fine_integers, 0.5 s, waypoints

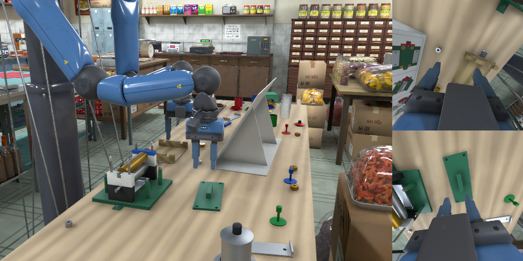R 578 -56 926, 0 0 -100, 93 37 0, 36. L 368 146 915, 0 -1 -100, -89 -45 1, 80. Base. Camera 1010 -815 1273, -50 82 -28, 85 52 1
57779,-5602,92586,-17628,-25953,-31,3625,36761,14611,91500,26645,-16410,29,8019,0,0,0

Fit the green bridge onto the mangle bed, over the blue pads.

58808,-4760,92566,-17292,-26177,-37,3625,36325,34700,91349,29558,-10458,-40,8019,-5,-12,-3
